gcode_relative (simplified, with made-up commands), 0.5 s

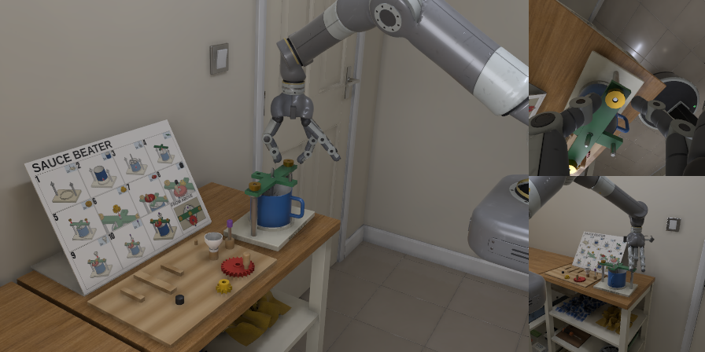R 706 -83 175, 0 0 -100, -81 -59 0, 41, tips 0 -34 176, 30 121 161, 0 30 178, -30 123 159. Camera -42 1059 669, 54 -75 -38, -80 -60 3

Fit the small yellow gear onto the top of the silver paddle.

G91 G1 X-7.1 Y26.7 Z29.4 A0.0 B0.0 C-0.5 S40.0
M100 (thumb) 0.0 1.7 -1.0
M100 (index) 0.0 -0.1 -1.0
